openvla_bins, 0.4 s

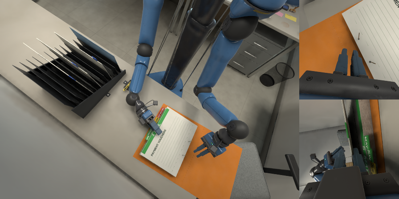R 45 173 705, 61 78 -11, -22 30 93, 22. L 241 264 659, -48 65 59, -44 -76 47, 13. Base. Camera 760, 11 -37 -92

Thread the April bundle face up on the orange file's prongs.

127 128 129 138 111 134 61 128 128 128 128 128 128 36 128 128 128
